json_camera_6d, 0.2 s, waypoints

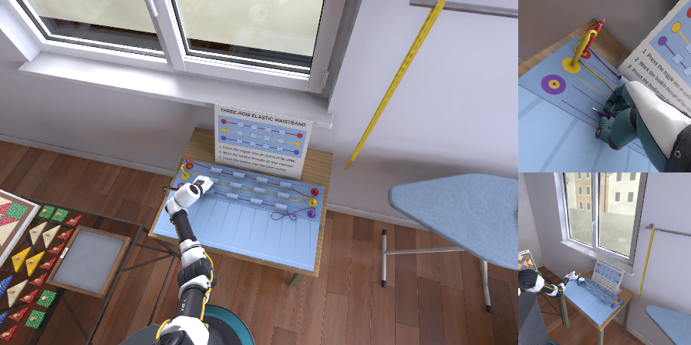R -255 86 1235, 1 48 88, 23 -85 47, 2, tips 18 34 106, 19 59 108, 6 43 74, -10 40 66, -21 39 60. Base. Camera 1118, -1 -48 -88
{"arm": {"position": [-0.255, 0.086, 1.235], "rotation": [-0.972, -0.198, 0.124, 0.233, -0.853, 0.467], "gripper": 0.002, "thumb": [0.018, 0.034, 0.106], "index": [0.019, 0.059, 0.108], "middle": [0.006, 0.043, 0.074], "ring": [-0.010, 0.040, 0.066], "little": [-0.021, 0.039, 0.060]}, "base": [0.000, 0.000, 0.000]}

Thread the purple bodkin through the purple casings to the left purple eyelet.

{"arm": {"position": [-0.255, 0.086, 1.235], "rotation": [-0.972, -0.198, 0.124, 0.233, -0.853, 0.466], "gripper": 0.000, "thumb": [0.018, 0.035, 0.106], "index": [0.019, 0.054, 0.108], "middle": [0.006, 0.043, 0.074], "ring": [-0.010, 0.040, 0.066], "little": [-0.021, 0.039, 0.059]}, "base": [0.000, 0.000, 0.000]}
